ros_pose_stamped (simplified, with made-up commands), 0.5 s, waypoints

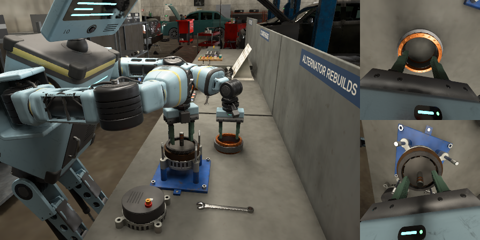R 465 -72 988, 1 0 -100, 89 46 1, 58. L 643 149 901, 1 0 -100, -100 4 -1, 58. Base. Camera 568 -885 1397, -12 92 -38, 99 12 -2
right_pose: {position: {x: 0.4654, y: -0.0723, z: 0.9883}, orientation: {x: 0.521, y: 0.854, z: 0.003, w: 0.005}}
right_gripper: {position: 0.0579}
left_pose: {position: {x: 0.6426, y: 0.1488, z: 0.9015}, orientation: {x: -0.691, y: 0.722, z: -0.002, w: 0.003}}
left_gripper: {position: 0.0579}
base: {forward: 0.0000, left: 0.0000, turn_left: 0.000}

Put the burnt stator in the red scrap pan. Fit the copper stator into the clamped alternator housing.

right_pose: {position: {x: 0.4655, y: -0.0724, z: 0.9758}, orientation: {x: 0.521, y: 0.854, z: 0.002, w: 0.004}}
right_gripper: {position: 0.0820}
left_pose: {position: {x: 0.6428, y: 0.1491, z: 0.8895}, orientation: {x: -0.692, y: 0.722, z: 0.000, w: 0.002}}
left_gripper: {position: 0.0820}
base: {forward: -0.0001, left: 0.0000, turn_left: 0.000}
